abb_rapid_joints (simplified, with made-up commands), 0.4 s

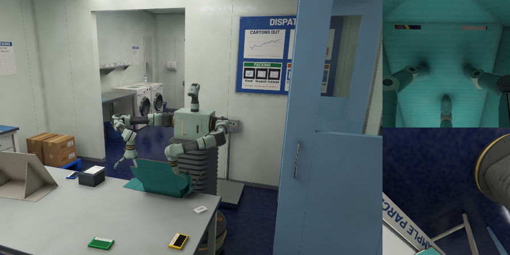R joints 92 64 -102 119 -124 97 88, 408 -329 821, 0 -1 -100, -45 89 -1, 142, tips 0 -109 127, 94 54 130, -96 55 129. L joints 93 13 -105 76 -111 91 66, 558 45 818, -1 0 -100, 85 52 -1, 55, tips 0 36 146, 31 -18 147, -31 -18 147. Torso joints 280. Base. Camera 1994 648 1619, -91 -31 -26, -33 94 1
T_ROB_R: MoveAbsJ [91.9,64.5,-101.6,119.2,-124.2,97.4,88.5], v10, fine, tool0;
T_ROB_R: g_MoveTo 142.1;
T_ROB_R: Set_thumb [0.0,-108.8,127.1];
T_ROB_R: Set_index [94.2,54.2,129.6];
T_ROB_R: Set_middle [-95.6,55.5,128.6];
T_ROB_L: MoveAbsJ [92.9,13.2,-105.1,76.1,-110.5,91.5,66.1], v10, fine, tool0;
T_ROB_L: g_MoveTo 55.3;
T_ROB_L: Set_thumb [0.0,35.9,146.2];
T_ROB_L: Set_index [30.7,-17.9,146.7];
T_ROB_L: Set_middle [-30.8,-17.8,146.5];
Set_torso [280.2];
Set_base [0.0,0.0,0.0];

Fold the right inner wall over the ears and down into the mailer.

T_ROB_R: MoveAbsJ [89.9,65.1,-101.6,119.9,-125.0,95.9,91.6], v20, fine, tool0;
T_ROB_R: Set_thumb [0.0,-109.2,126.8];
T_ROB_R: Set_index [95.7,54.7,128.5];
T_ROB_R: Set_middle [-95.7,55.7,128.1];
T_ROB_L: MoveAbsJ [92.1,12.9,-105.6,76.0,-111.3,90.7,66.9], v20, fine, tool0;
T_ROB_L: g_MoveTo 67.5;
T_ROB_L: Set_thumb [0.0,36.0,146.9];
T_ROB_L: Set_index [36.7,-20.9,148.7];
T_ROB_L: Set_middle [-42.8,-20.9,148.6];
Set_base [-0.1,0.0,0.0];
